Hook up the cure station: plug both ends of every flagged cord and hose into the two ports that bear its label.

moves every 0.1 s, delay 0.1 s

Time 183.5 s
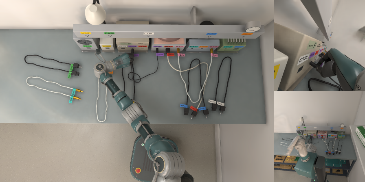C582 R494811344550573546577438514000t516543622i516554626m507545563r490543556l478541551e499777252

Rt501514493i504479490m500500502r499499502l500500501
Rt500496500i501499498m500499507r500497504l501498503
Rt499483502i499514500m500499509r500498505l501498507
Rt499481502i499517500r500499504
Rt499481502i499517500m500500505r500500503
Rt499493501i499508500r500500502l500500502
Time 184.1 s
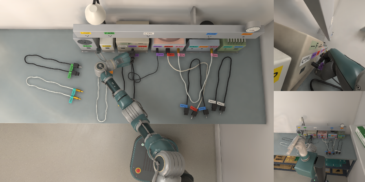C582 R494812346549573547577438515013t515527624i516567625m507544572r490540562l479539558e499776253

Rt500499500i500501500r500500502
R502497495i500498500r500500502l500500501
R502499491r500500502
R502500487t500504500r500500502
R502499490i500496500
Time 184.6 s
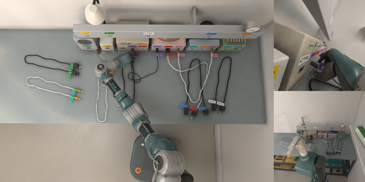C582 R494812344549573547577438515018t515524624i515570625m507544574r490540565l478539559e501778251

R502499496i500497500
Rt501512497i501487497m500500498r500500498l500500498
R501499500t500501500i499500500m499500500r500500501l501500500
Rt501509498i501492498m500500499r500500499l500500499
Rt499494502i499505502m500500502r500500501l500500501
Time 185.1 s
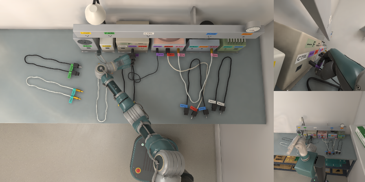C582 R495812343549573547577438515006t516532623i515563624m506544573r490540565l479539559e502780250

Rm500500501
Rt499494501
R501499498
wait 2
R501498498
hold
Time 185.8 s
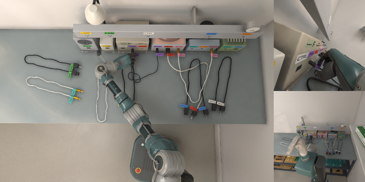C582 R495812343549573547577438515012t515528624i515566626m506544574r490540566l478539559e502780250

hold
R501500499
R500501499t500503500i500496500
Rt500505500i500494500
hold
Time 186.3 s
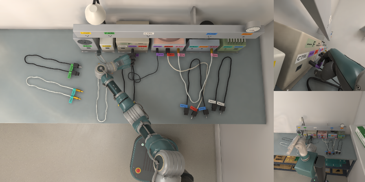C582 R494812343549573547577438515012t515528624i515566626m506544574r490540566l478539559e501780250

Rt500504500i501493500
Rt500504500i501493500
Rt500504500i501493499
Rt500504500i501495499
Rt500502500i500498499
